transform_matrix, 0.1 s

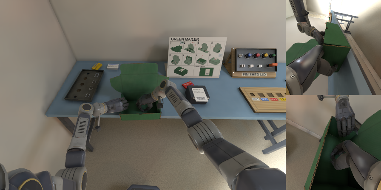R 579 20 815, -3 -1 -100, 11 99 -1, 5, tips 18 49 116, 21 61 123, 4 77 122, -13 85 121, -27 86 109. L 588 168 833, 70 -15 -70, -3 97 -24, 17, tips 16 -36 122, 22 -69 126, 5 -68 126, -13 -67 121, -27 -65 109. Base. Camera 109 7 1503, 65 4 -75, 6 -100 0
right matrix: -0.993 0.111 -0.034 0.579 0.111 0.994 -0.010 0.020 0.033 -0.014 -0.999 0.815; gripper: 0.005; thumb: 0.018 0.049 0.116; index: 0.021 0.061 0.123; middle: 0.004 0.077 0.122; ring: -0.013 0.085 0.121; little: -0.027 0.086 0.109
left matrix: -0.718 -0.034 0.695 0.588 -0.190 0.971 -0.148 0.168 -0.670 -0.238 -0.703 0.833; gripper: 0.017; thumb: 0.016 -0.036 0.122; index: 0.022 -0.069 0.126; middle: 0.005 -0.068 0.126; ring: -0.013 -0.067 0.121; little: -0.027 -0.065 0.109
base: 0.000 0.000 0.000

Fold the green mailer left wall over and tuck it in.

right matrix: -0.992 0.112 -0.061 0.575 0.115 0.992 -0.046 0.013 0.055 -0.052 -0.997 0.802; gripper: 0.032; thumb: 0.015 0.015 0.124; index: 0.021 0.081 0.126; middle: 0.004 0.078 0.125; ring: -0.013 0.078 0.121; little: -0.027 0.082 0.109
left matrix: -0.713 -0.033 0.701 0.589 -0.190 0.971 -0.148 0.171 -0.675 -0.238 -0.698 0.831; gripper: 0.002; thumb: 0.017 -0.049 0.117; index: 0.021 -0.059 0.123; middle: 0.005 -0.063 0.124; ring: -0.013 -0.066 0.120; little: -0.027 -0.064 0.109
